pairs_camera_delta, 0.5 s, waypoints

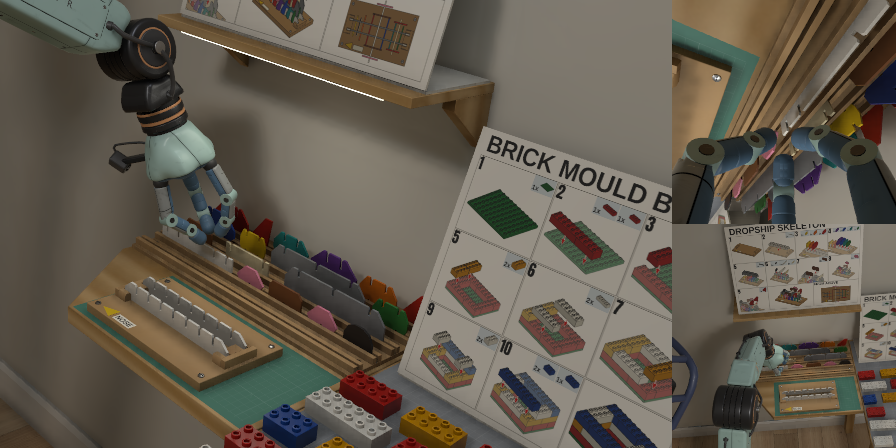R -170 6 1201, 29 86 41, 70 -49 53, 16, tips 0 -16 147, 14 8 147, -14 8 146. Base. Camera 1322, 10 -92 -39

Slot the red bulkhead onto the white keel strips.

position x=+17 y=-54 z=+122 rotation rx=-5.4 ry=+8.2 rz=-10.0 grip=-1 index index_x=+0 index_y=+0 index_z=+0 middle middle_x=+1 middle_y=+0 middle_z=+0 | base forward=+0 left=+0 turn_left=+0.0
